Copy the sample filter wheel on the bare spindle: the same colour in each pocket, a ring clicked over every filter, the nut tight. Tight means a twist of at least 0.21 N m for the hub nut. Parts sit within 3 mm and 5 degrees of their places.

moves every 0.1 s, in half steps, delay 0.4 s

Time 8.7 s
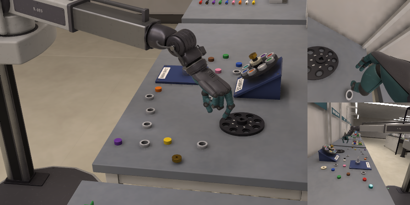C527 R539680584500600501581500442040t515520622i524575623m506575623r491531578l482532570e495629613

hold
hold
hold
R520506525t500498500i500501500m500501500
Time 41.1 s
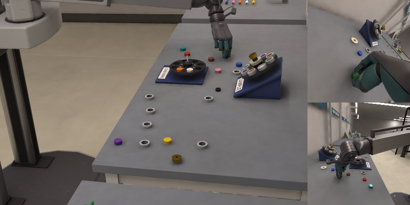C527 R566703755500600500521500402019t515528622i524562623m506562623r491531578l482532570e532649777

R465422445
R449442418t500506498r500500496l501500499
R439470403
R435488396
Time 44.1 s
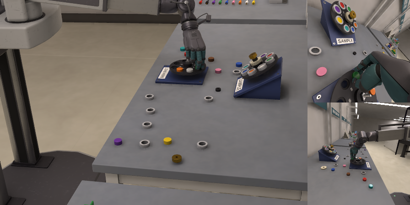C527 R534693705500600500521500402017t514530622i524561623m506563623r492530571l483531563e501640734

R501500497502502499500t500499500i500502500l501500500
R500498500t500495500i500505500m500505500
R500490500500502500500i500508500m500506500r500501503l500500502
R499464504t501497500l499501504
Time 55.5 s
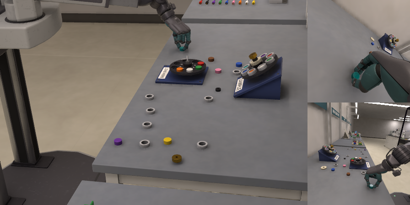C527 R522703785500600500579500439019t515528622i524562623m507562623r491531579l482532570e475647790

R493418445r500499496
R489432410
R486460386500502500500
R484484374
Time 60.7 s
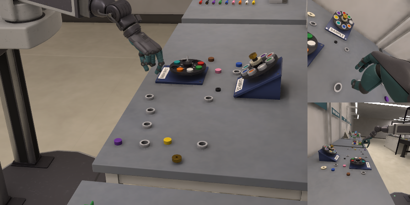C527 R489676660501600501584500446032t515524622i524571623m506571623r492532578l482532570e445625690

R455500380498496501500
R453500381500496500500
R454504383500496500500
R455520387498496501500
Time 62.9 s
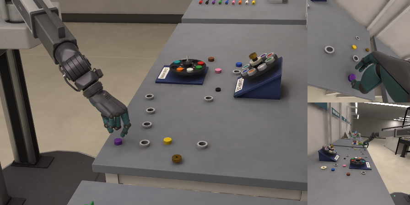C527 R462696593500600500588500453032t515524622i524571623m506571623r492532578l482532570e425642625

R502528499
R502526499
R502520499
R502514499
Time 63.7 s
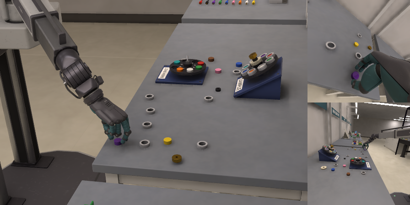C527 R462702593500600500588500453032t515524622i524571623m506571623r492532578l482532570e425648624

Rt500505500i500495500m500497500
Rt500506500i500494500m500495500
Rt500506500i500493500m500495500
Rt500506499i500493499m500495500
Rt500505500i500494499m500495500
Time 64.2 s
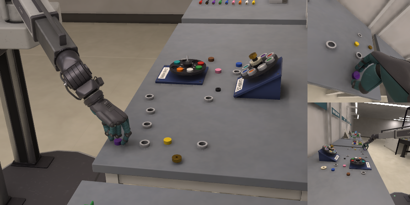C527 R462703593500600500588500453031t515524622i524571623m506571623r492532578l482532570e425648625

Rt500500499i499499500m500495500
Rt500504498i499499500m500499499r500499499
Rt501506498r500499496l501499497
R501484502t501508498i500498499m500499499l501499496
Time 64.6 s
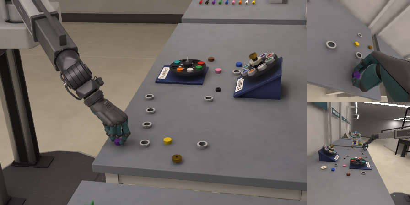C527 R462703593500600500588500453019t515530622i524563623m506565623r492532578l482532570e425648625

R503454501t500506499m500497499r500499496
R507420508500498500500i499496499r500499496l501500497
R515398524500496500500
R528400549500492500500r500499496l501500498
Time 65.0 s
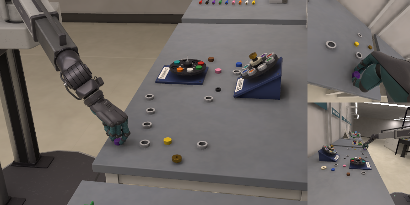C527 R462703593500600500588500453018t515531622i524563623m506565623r492531576l482532569e425648625

R542420576500490500500
R554448597501488502500
R561476610503486501500
R563494616502484499500
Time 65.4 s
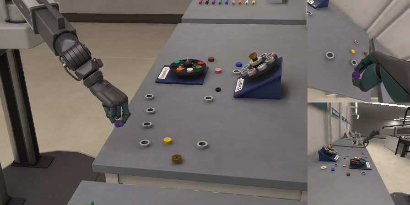C527 R464686596500600500589500455018t515531622i524563623m507565623r492530572l482531565e426636627

R563502616502484499500
R563502616502484499500
R565502615502484499500
R564500613500486500500
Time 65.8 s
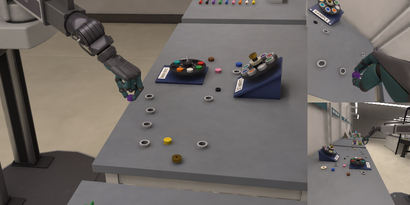C527 R475676617500600500593500463018t515531622i523563623m507565623r492530571l483531563e433625642

R562500614500486500500
R563500616502484499500
R562502614502484499500i500498500
R562502614502484499500
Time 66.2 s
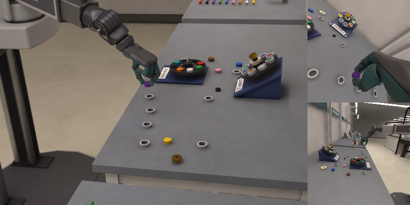C527 R488676642500600500597500474018t515531622i523563623m507565623r492530571l483531563e443625661

R563500616502484499500
R565500615502484499500
R564500613502486499500
R564500613502486499500
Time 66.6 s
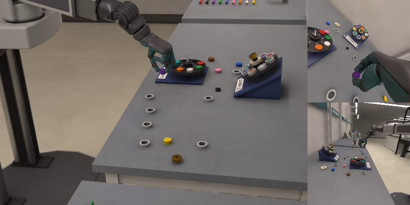C527 R501676666499600499599501484018t515531622i524563623m507565623r492530571l483531563e452625679

R562500614502484499500
R562504614501484497500
R562512612501486497500
R555528599502486499500
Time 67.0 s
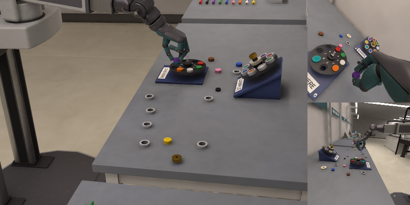C527 R514676691499600500600501495018t515531622i524563623m507565623r492530571l483531563e463625697

R546548579502488499500
R531560550
R515562524502496499500
R507546508
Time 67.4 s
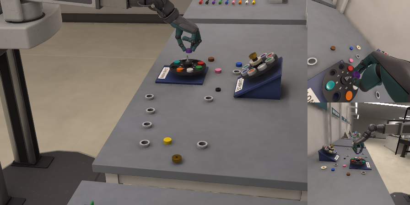C527 R527678715500600499600500506018t515531622i524563623m507565623r492530571l483531563e474626714

R502522499
hold
hold
hold
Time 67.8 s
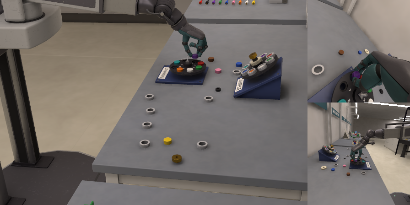C527 R532690724499600500599501511018t515531622i524563623m507565623r492530571l483531563e481635723

hold
hold
R501500496
hold
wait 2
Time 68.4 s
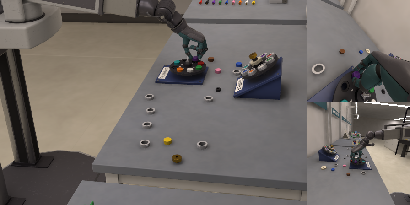C527 R532691724500600500599500511018t515531622i524563623m507565623r492530571l483531563e481638723

hold
R497502499
R497504499
R500508500
R502508499
R502508499
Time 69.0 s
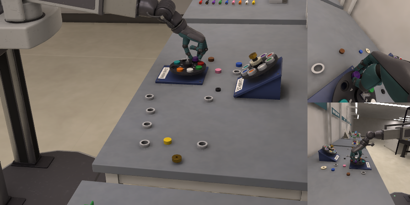C527 R532691724500600500599500511018t515531622i524563623m507565623r492530571l483531563e481638722

hold
hold
hold
R499500498500502500500t501503500i500499500m500498500
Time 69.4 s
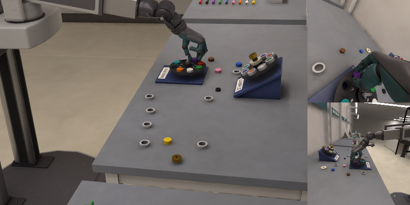C527 R532693724500600500599500511018t515531622i524563623m507565623r492530571l483531563e481639723

Rt500499500i500499500m500499500r500500501
R501500497500502500500i500501500m500501500r500500501
R502500499500502500500r500500499
Rt500500499i500502500m500502499r500500499
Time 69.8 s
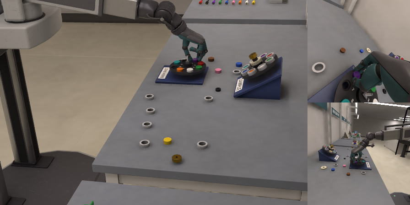C527 R532693724500600500599500511018t515531622i524563623m507565623r492530571l483531563e481639723

R499500498500502500500t500499500i500502500m500502500
Rt500495500i500505500m500505500l500500501
R504494499500502500500t500494500i500508500m500505500r499501503l500500502
R515472501t500496500i500505500m500503500
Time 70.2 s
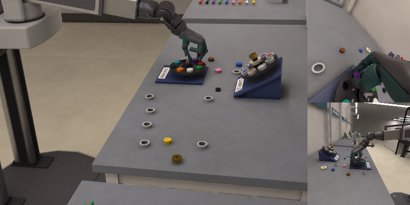C527 R532693724500600500600500510020t515530622i524564623m507566623r492530571l483531564e481639723

R531454504r499501503l500501502
R561460510r500501503l500501502
R586478516r500501503l500501502
R600492517l500501502
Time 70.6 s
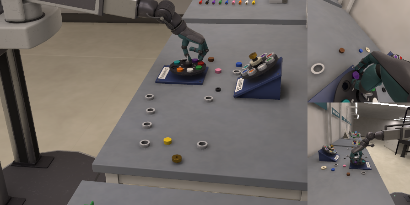C527 R532692724500600500600500508030t515525622i524570623m507571623r492530573l482531565e481639723

R602500517r500500502l500501504
R600504517
R595508517
R588522513l500500501
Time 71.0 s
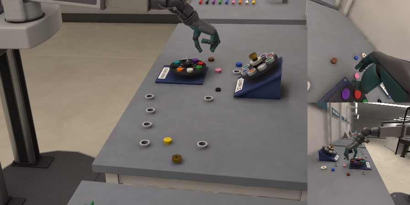C527 R546685727499600500600501508032t515524622i524571623m507571623r491531577l482532567e492633725

R574536512499498498500
R552548509
R531550504
R515532501
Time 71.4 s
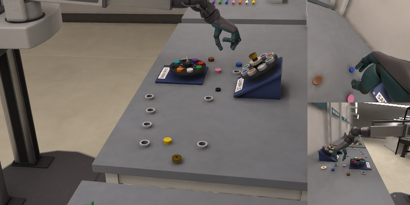C527 R567686731499600500600501508032t515524622i524571623m507571623r491531579l482533570e513633727

R504512499
hold
hold
R498510494
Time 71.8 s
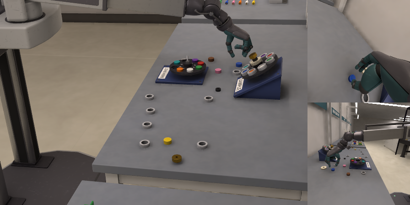C527 R577696732499600500600501509032t515524622i524571623m507571623r491531579l482532570e525641729

R498522490
R498526490
R500524494
R499520498
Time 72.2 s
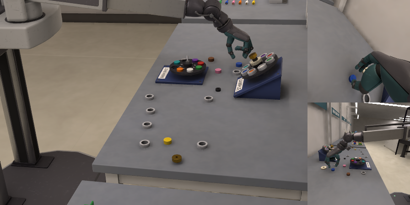C527 R577696732500600500600500509032t515524622i524571623m507571623r491531579l482532570e525643729

R500514500
R500506500
R499502498
hold
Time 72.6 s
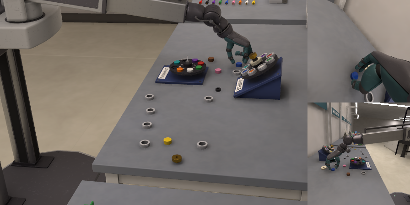C527 R577702731500600500600500509032t515524622i524571623m507571623r491531579l482532570e525647728

hold
Rt500502500i500496500m500498500
Rt500506500i500492500m500495500
Rm500495500
Rt500505500i500493499m500495500
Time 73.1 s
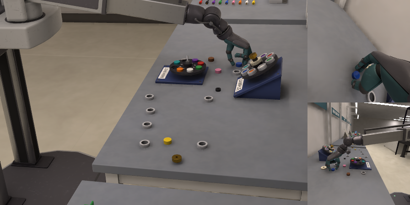C527 R576703731500600500600500509032t515524622i524571623m507571623r491531579l482532570e525649728

Rt500505500i500494499m500495500
Rt500500499i500499500m500495500
Rt500500499m500495500
Rt501506498i499498500m500498499r500500498
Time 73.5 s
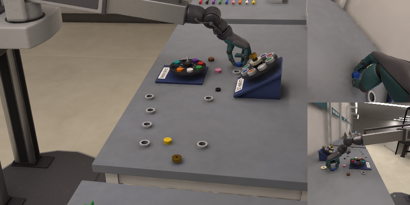C527 R576703731500600500600500509021t515529622i524564623m507566623r491531579l482532570e525649728

R502494499t501509498r500499496l501499497
R499468498l501499496
R497436497t501506499r500499496
R480406492m499497499r500499496l501500497
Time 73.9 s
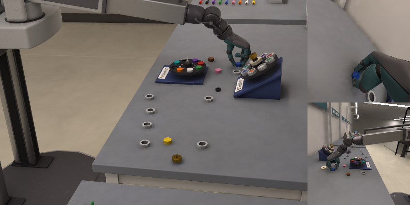C527 R576703731500600500600500509019t515528622i524562623m507562624r491531579l482532570e525649728

R462394488502500499500r500499496
R436408481
R417434475
R407464472t500506499r500500497l501500500
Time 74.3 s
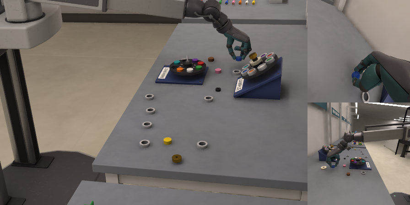C527 R576694731500600500600500509018t515530622i524562623m507564623r492530575l482531566e524643728

R402486469501498502500
R400500470
R400502470
R400502470499498503500
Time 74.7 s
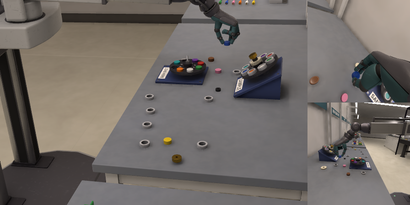C527 R562677727501600500600499509018t515530622i524562623m506564623r492530572l483531564e512627725

R397504469
R397510469501498502500
R397518469
R410536473
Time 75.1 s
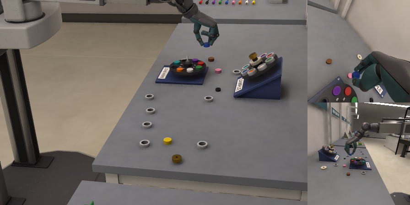C527 R541676721501600500600499510018t514530623i524562623m506564623r492530571l483531564e491625720

R426556478
R454564485
R480558492
R495536498
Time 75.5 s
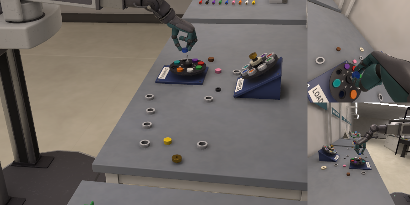C527 R519678715501600501599499511018t514530623i524562623m506564623r492530571l483531564e471626716

hold
R502502499500498500500
R502500499
hold
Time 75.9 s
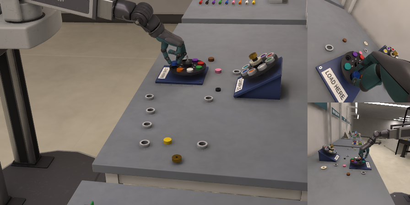C527 R511691712500600501599500511018t514530623i524562623m506564623r492530571l483531564e461636714

hold
hold
R501502497
R501506497
R502508499
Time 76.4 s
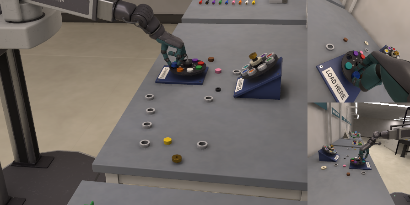C527 R511691712500600501599500512018t514530623i524562623m506564623r492530571l483531564e461637713

R502508499
R502506499
hold
hold
hold
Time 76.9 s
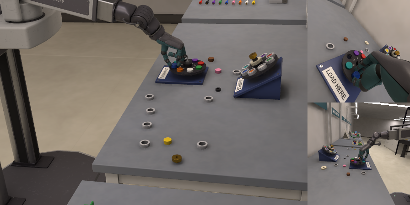C527 R511692712500600501599500512018t514530623i524562623m506564623r492530571l483531564e461638713

Rt500503499i500499500m500499500r500500499
Rt500501500i500501500m500501500r500500501l500500501
R501502497500498500500t500499500r499500500l499500500
Rt500499500i500501500r500500499l501500500
R502500499500498500500t500499500i500501500m500501500r500500499l501500500
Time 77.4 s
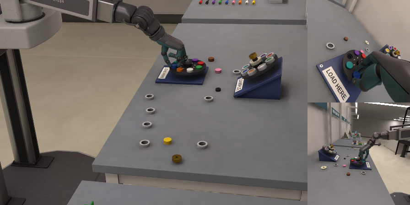C527 R511693712500600501599500512018t514530623i524562623m506564623r492530571l483531564e461638713

R502500499500498500500t500499500i500502500l501500500
R500498500500498500500t500495500i500505500m500505500
R501492497500498500500t501494499i500509500m500506499r500501503l500500502
R500474487t501496499i500507500l500501505
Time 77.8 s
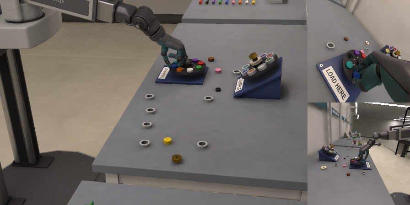C527 R511693712500600500599500513020t514529623i524564623m506565623r492530571l483531563e461639713

R499458468500502500500m500502500l500501506
R496462429501506502500i500499499r499501503
R493476392501508502500r499501503
R493492373500508500500l500501502
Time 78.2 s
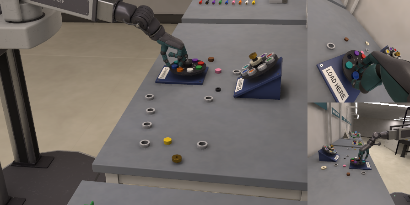C527 R511692712500600500599500514031t515524622i524570624m506570623r492530573l483531564e461638713

R491498369500508500500r500500501
R491500369498510501500
R491502369498510501500l500500501
R490502372498510501500
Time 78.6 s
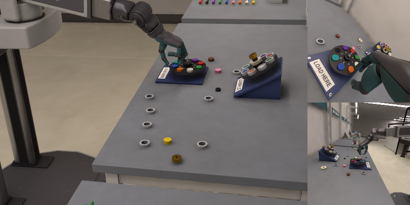C527 R510685695500600501599500510032t515524622i524571623m506571623r491531577l482532569e461632702

R489502370498510501500
R491500369498510501500
R492500371498510501500
R492500371498510501500
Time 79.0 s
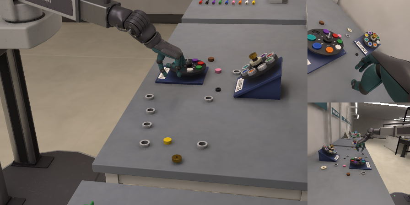C527 R508685668500600501600500504032t515524622i524571623m506571623r491532578l482532570e460632680

R492502371498510501500
R492502371500510500500
R492500371500510500500
R492502371497510499500
